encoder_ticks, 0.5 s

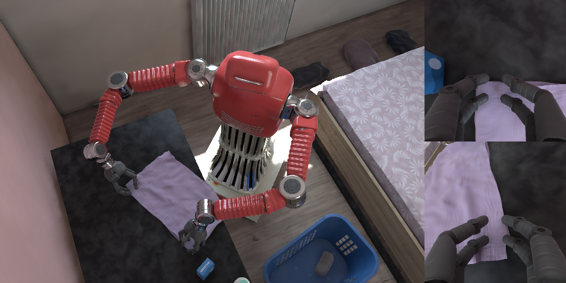R joints 79 63 -71 83 119 -69 40, 593 -318 774, 12 66 -74, 88 -42 -23, 19, tips 19 -18 147, 18 18 146, -18 20 147, -18 -18 146. L joints 105 17 -104 77 -102 60 -42, 701 23 770, 40 -13 -91, -32 -95 0, 19, tips 18 18 146, 18 -18 147, -18 -19 147, -18 17 146. Torso joints 268. Camera 992 244 2355, -43 -19 -88, -43 90 2
2943,2769,1235,2992,3405,1264,2507,19,19,-18,147,18,18,146,-18,20,147,-18,-18,146,3240,2238,866,2927,884,2735,1568,19,18,18,146,18,-18,147,-18,-19,147,-18,17,146,268

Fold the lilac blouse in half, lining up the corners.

3021,2761,1198,3044,3256,1173,2595,19,19,-18,147,18,18,146,-18,19,147,-18,-19,146,3241,2215,868,2925,879,2742,1589,19,18,18,146,18,-18,147,-18,-18,147,-18,18,147,269
